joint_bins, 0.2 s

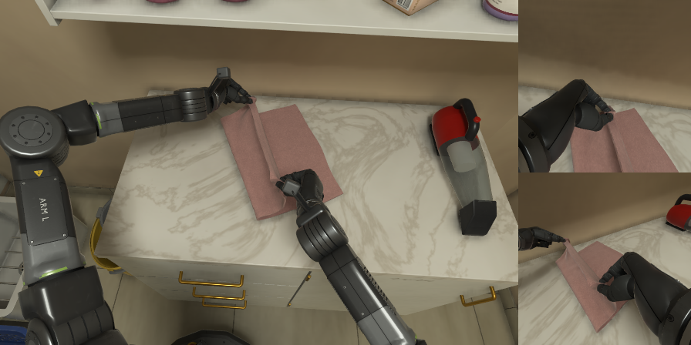R joints 96 4 -85 83 -123 45 -82, 530 237 983, -12 72 -69, 99 17 1, 0, tips 15 40 124, 16 55 126, 6 45 62, -10 42 56, -22 41 51. L joints -34 118 25 88 57 -29 129, 644 501 988, 67 -34 -66, -45 -89 0, 0, tips 17 -36 125, 17 -51 125, 6 -45 63, -10 -43 56, -22 -42 51. Torso joints 210. Camera 239 12 1631, 35 37 -86, 75 -66 2

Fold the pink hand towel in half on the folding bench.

121 130 126 112 121 121 129 0 128 128 128 128 128 128 128 128 128 128 128 128 128 128 128 92 151 141 96 130 149 140 0 128 128 128 128 128 128 128 128 128 128 128 128 128 128 128 128
